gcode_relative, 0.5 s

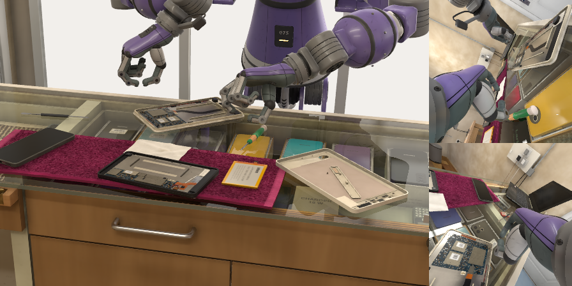R 601 -249 59, 3 -6 -100, 47 -88 7, 0, tips 18 36 106, 19 57 107, 6 43 73, -10 40 65. L 689 -16 42, 54 -29 -79, -7 92 -38, 14, tips 17 -26 106, 17 -67 107, 6 -43 74, -10 -40 66. Camera 1964 187 538, -90 -18 -39, -20 98 2

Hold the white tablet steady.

T1 M100 (thumb) -0.2 0.7 -0.1
T1 M100 (index) 0.1 -1.5 0.5
T1 M100 (middle) 0.4 -0.1 0.3
T1 M100 (ring) -0.3 0.0 0.7
T2 G91 G1 X-15.0 Y-18.4 Z10.5 A-11.7 B1.4 C15.3 S25.6
T2 M100 (thumb) -1.5 10.1 2.5
T2 M100 (index) -1.5 -11.7 1.6
